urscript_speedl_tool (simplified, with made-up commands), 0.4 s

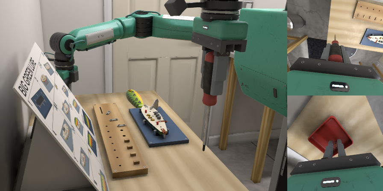R -270 376 962, -1 100 0, 25 0 97, 15. L 133 157 501, 1 100 0, -26 0 96, 29. Base. Camera 387, 1 34 94, 100 -3 0

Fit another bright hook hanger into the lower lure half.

right: speedl(in_tool([-0.162, -0.046, -0.079, -0.01, 0.00, -0.48]), a=5)
right: rq_move(221)
left: speedl(in_tool([0.000, 0.000, 0.000, 0.00, 0.00, 0.00]), a=5)
left: rq_move(212)
set_base([0.000, 0.000, 0.000])
